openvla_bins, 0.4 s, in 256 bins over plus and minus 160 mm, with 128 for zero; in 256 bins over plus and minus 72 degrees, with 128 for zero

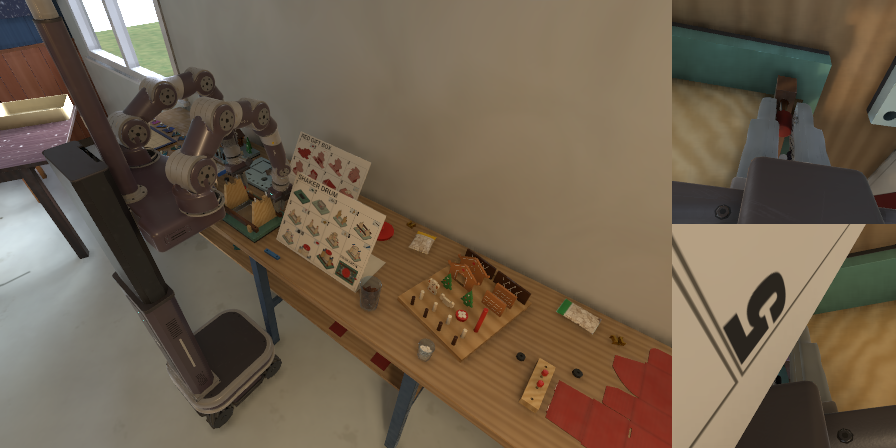R -244 -72 1476, -16 66 73, -65 48 -58, 13. L -430 -176 1596, 14 82 55, 66 -49 57, 13. Base. Camera 993, 0 -76 -65

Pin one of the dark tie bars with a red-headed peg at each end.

128 134 133 128 128 128 1 128 134 133 128 128 128 0 128 128 128
